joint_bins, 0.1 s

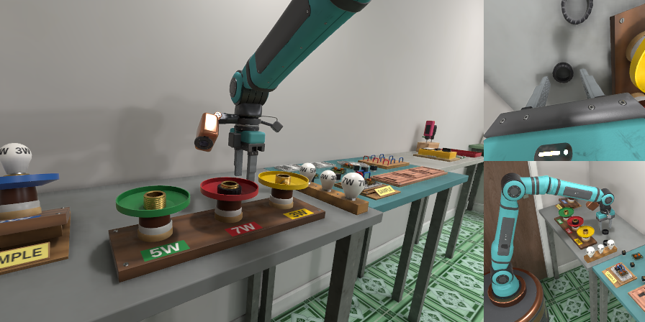R joints 7 14 99 0 66 -96, 766 -91 805, 0 0 -100, -100 3 0, 58. Camera 226 237 978, 84 -50 -21, -50 -87 5

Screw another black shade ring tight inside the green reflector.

128 130 128 127 128 127 135
